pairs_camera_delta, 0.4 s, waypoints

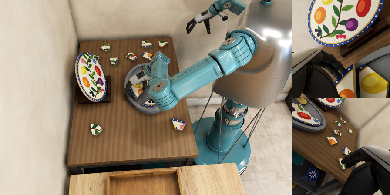R 300 -376 1525, -2 62 78, -100 -6 3, 96, tips 15 -12 123, 21 106 124, 4 106 125. L -52 -36 1371, -8 64 76, 94 -21 27, 58, tips 14 -6 124, 24 -79 125, 6 -78 126. Base. Camera 1107, 2 -62 -78

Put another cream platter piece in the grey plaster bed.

R: position x=+0 y=+0 z=+0 rotation rx=+0.1 ry=+0.1 rz=+0.1 thumb thumb_x=+0 thumb_y=+0 thumb_z=+0 index index_x=+0 index_y=+0 index_z=+0 middle middle_x=+0 middle_y=+0 middle_z=+0 | L: position x=-1 y=+4 z=+5 rotation rx=+0.0 ry=-0.6 rz=-0.7 grip=-15 thumb thumb_x=+0 thumb_y=-11 thumb_z=+0 index index_x=-1 index_y=+3 index_z=+0 middle middle_x=+0 middle_y=+7 middle_z=-1 | base forward=+0 left=+0 turn_left=+0.0
